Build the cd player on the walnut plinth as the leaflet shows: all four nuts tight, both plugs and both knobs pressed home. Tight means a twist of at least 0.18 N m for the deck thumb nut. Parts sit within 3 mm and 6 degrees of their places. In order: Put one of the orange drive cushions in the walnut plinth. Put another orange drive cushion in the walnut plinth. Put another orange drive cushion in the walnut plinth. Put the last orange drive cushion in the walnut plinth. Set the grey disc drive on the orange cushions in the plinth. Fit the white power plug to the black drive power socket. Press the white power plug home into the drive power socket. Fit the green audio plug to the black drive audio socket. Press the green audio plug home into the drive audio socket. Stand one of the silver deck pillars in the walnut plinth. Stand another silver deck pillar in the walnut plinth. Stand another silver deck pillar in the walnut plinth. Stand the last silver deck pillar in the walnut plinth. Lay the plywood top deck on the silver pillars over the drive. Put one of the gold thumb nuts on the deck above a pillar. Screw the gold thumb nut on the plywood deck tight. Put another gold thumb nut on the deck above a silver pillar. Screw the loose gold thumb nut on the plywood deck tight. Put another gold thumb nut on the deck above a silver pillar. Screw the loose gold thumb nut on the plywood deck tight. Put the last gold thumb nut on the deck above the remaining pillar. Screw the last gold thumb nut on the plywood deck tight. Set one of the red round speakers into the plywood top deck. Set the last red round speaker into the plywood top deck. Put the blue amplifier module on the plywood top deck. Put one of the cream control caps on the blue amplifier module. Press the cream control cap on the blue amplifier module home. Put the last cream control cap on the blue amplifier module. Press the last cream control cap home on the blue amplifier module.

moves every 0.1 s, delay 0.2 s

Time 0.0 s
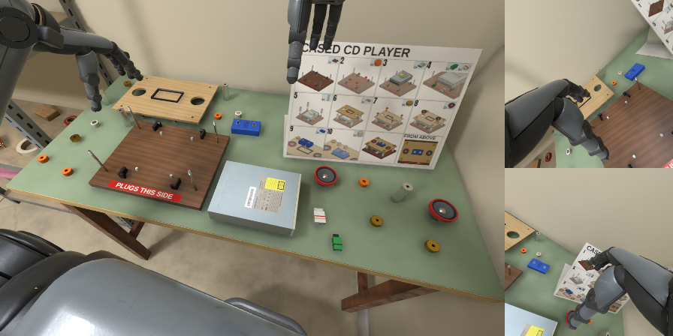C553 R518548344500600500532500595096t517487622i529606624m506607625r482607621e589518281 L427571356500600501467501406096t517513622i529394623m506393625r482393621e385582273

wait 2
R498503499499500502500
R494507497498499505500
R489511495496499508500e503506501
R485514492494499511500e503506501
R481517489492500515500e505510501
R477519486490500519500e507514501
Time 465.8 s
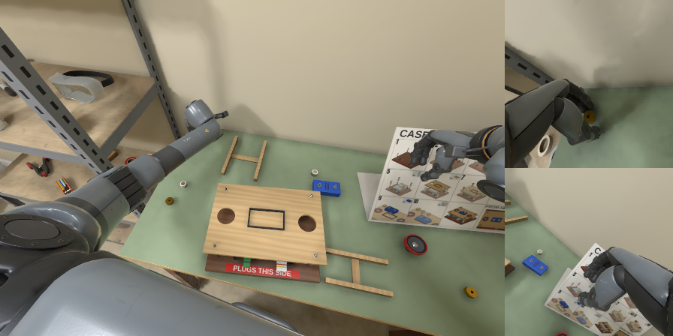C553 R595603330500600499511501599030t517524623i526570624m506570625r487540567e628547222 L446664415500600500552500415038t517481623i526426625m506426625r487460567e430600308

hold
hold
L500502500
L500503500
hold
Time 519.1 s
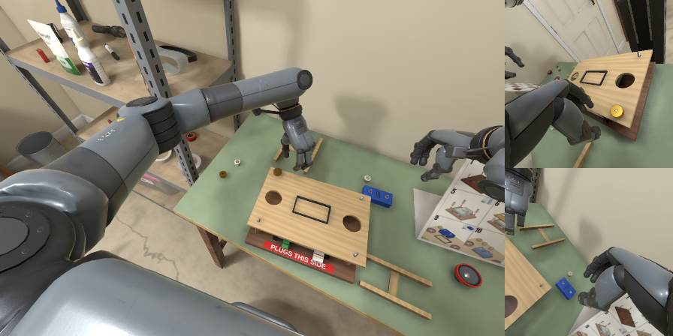C553 R595603330500600499511501599030t517524623i526570624m506570625r487540567e628547222 L530636361500600500441500581039t517481623i526426625m506425624r487460567e453573328

L511505509501481499500
L511505509501481499500
L510504509500481500500
L509505510500481500500e496500500
L509505510501481500500
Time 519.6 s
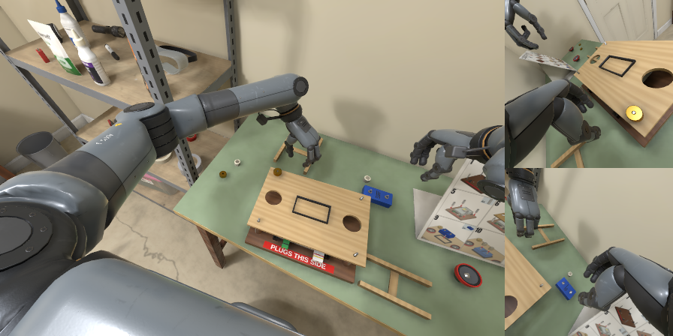C553 R595603330500600499511501599030t517524623i526570624m506570625r487540567e628547222 L536638366500600500416500555039t517481623i526426625m506425624r487460567e451575327

L509505510501481500500
L508505509500481500500
L507505509500481500500
L505505509501480500500
L504506509501480500500
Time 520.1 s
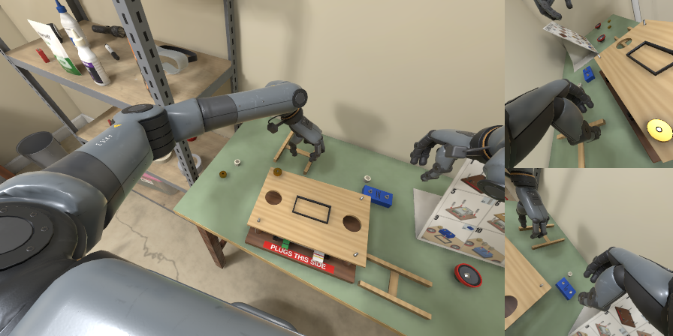C553 R595603330500600499511501599030t517524623i526570624m506570625r487540567e628547222 L541641371500600499402500522039t517481623i526426625m506425624r487460567e449576327

L502506509501481500500
L499505508500481500500
L497505507500481499500
L494505507501481499500e489501499
L491505506501481500500
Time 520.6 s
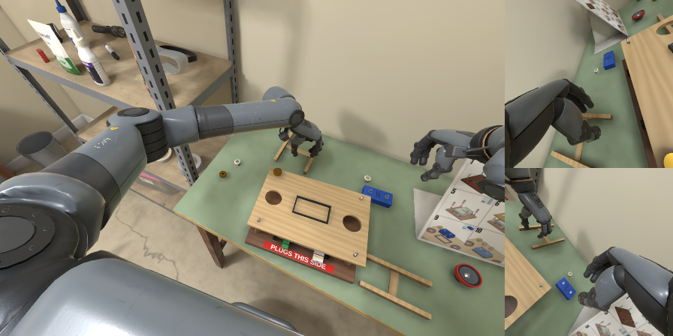C553 R595603330500600499511501599030t517524623i526570624m506570625r487540567e628547222 L542644376500600499401500485039t517481623i526426625m506425624r487460567e446577326

L487504504500480500500
L482505502500480500500
L476504501500481500500
L469504499500481500500
L462504496500480500500
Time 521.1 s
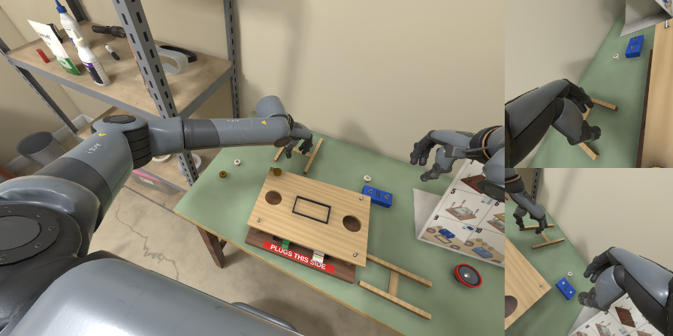C553 R595604330500600499511501599030t517524623i526570624m506570625r487540567e628547222 L535647378500600500413500451039t517481623i526426625m506425624r487460567e438580324

L455504494500480500500
L450504492500482500500
L447503490500483500500
L445503488500484500500
L445504488500486501500e461491476
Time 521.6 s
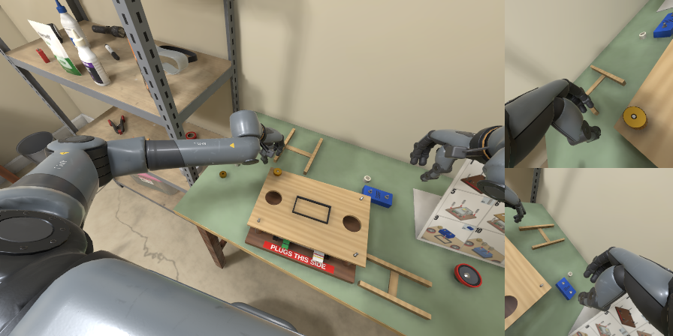C553 R595604330500600499511501599030t517524623i526570624m506570625r487540567e628547222 L512649375501600500435501424039t517481623i526426625m506425624r487460567e420584315

L445505487499488501500e463485477
L447505487499489500500
L450507488500490500500
L458511489500493501500
L471511492500495501500
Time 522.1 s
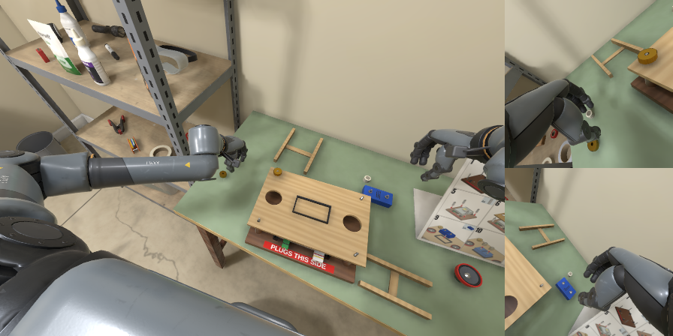C553 R595603330500600499511501599030t517524623i526570624m506570625r487540567e628547222 L482651368501600500456500410039t517481623i526426625m506425624r487460567e399579301

L487506497
L497502500
hold
L500500500
hold
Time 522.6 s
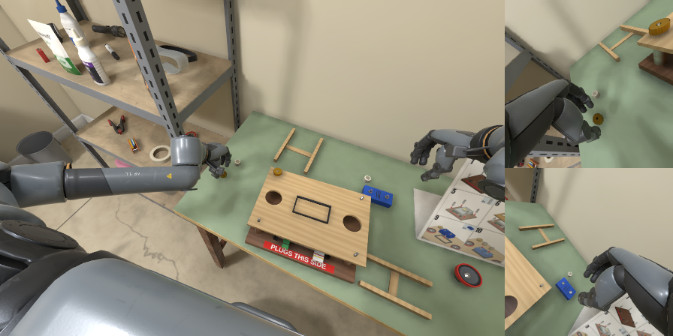C553 R595603330500600499511501599030t517524623i526570624m506570625r487540567e628546222 L472654365500600500462500408039t517481623i526426625m506425624r487460567e392576294

hold
hold
L502512504
L503523507
L502526506
